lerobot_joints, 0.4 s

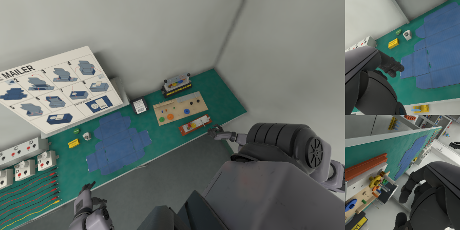R joints -61 24 93 -3 44 -81, 145 -384 947, 94 -30 -19, 25 94 -22, 6, tips 15 32 109, 22 61 110, 5 43 74, -11 40 66, -27 37 60. L joints -20 24 124 14 -65 14, 381 347 1005, 0 0 -100, -100 0 0, 96, tips 15 12 123, 26 -105 124, 5 -106 125, -16 -106 122, -40 -102 103. Torso joints 641. Base. Camera 197 -42 1728, 24 -27 -93, -74 -67 0
{"right_j1.pos": -61.5, "right_j2.pos": 23.6, "right_j3.pos": 93.1, "right_j4.pos": -3.3, "right_j5.pos": 44.2, "right_j6.pos": -80.6, "right_grip.pos": 6, "right_thumb_x.pos": 15.4, "right_thumb_y.pos": 31.5, "right_thumb_z.pos": 108.5, "right_index_x.pos": 22.1, "right_index_y.pos": 61.1, "right_index_z.pos": 109.9, "right_middle_x.pos": 5.0, "right_middle_y.pos": 43.1, "right_middle_z.pos": 73.7, "right_ring_x.pos": -11.3, "right_ring_y.pos": 40.1, "right_ring_z.pos": 66.0, "right_little_x.pos": -27.0, "right_little_y.pos": 37.2, "right_little_z.pos": 59.6, "left_j1.pos": -19.8, "left_j2.pos": 23.6, "left_j3.pos": 123.9, "left_j4.pos": 14.0, "left_j5.pos": -65.5, "left_j6.pos": 14.2, "left_grip.pos": 100, "left_thumb_x.pos": 15.0, "left_thumb_y.pos": 12.0, "left_thumb_z.pos": 123.1, "left_index_x.pos": 25.9, "left_index_y.pos": -105.4, "left_index_z.pos": 124.4, "left_middle_x.pos": 5.0, "left_middle_y.pos": -106.2, "left_middle_z.pos": 125.3, "left_ring_x.pos": -16.1, "left_ring_y.pos": -106.3, "left_ring_z.pos": 121.7, "left_little_x.pos": -39.7, "left_little_y.pos": -102.0, "left_little_z.pos": 103.2, "t1.pos": 641.1, "forward.pos": 0.0, "left.pos": 0.0, "turn_left.pos": 0.0}

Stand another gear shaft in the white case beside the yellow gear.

{"right_j1.pos": -54.0, "right_j2.pos": 20.6, "right_j3.pos": 81.5, "right_j4.pos": -7.9, "right_j5.pos": 50.2, "right_j6.pos": -81.3, "right_grip.pos": 6, "right_thumb_x.pos": 15.5, "right_thumb_y.pos": 32.0, "right_thumb_z.pos": 109.0, "right_index_x.pos": 22.2, "right_index_y.pos": 61.4, "right_index_z.pos": 109.8, "right_middle_x.pos": 5.0, "right_middle_y.pos": 42.8, "right_middle_z.pos": 73.1, "right_ring_x.pos": -11.5, "right_ring_y.pos": 40.4, "right_ring_z.pos": 65.4, "right_little_x.pos": -27.0, "right_little_y.pos": 37.2, "right_little_z.pos": 59.7, "left_j1.pos": -19.7, "left_j2.pos": 23.6, "left_j3.pos": 123.9, "left_j4.pos": 13.9, "left_j5.pos": -65.5, "left_j6.pos": 14.2, "left_grip.pos": 100, "left_thumb_x.pos": 15.0, "left_thumb_y.pos": 12.0, "left_thumb_z.pos": 123.1, "left_index_x.pos": 25.9, "left_index_y.pos": -105.4, "left_index_z.pos": 124.4, "left_middle_x.pos": 5.0, "left_middle_y.pos": -106.2, "left_middle_z.pos": 125.3, "left_ring_x.pos": -16.1, "left_ring_y.pos": -106.3, "left_ring_z.pos": 121.7, "left_little_x.pos": -39.7, "left_little_y.pos": -102.0, "left_little_z.pos": 103.2, "t1.pos": 641.0, "forward.pos": 0.0, "left.pos": 0.0, "turn_left.pos": 0.0}
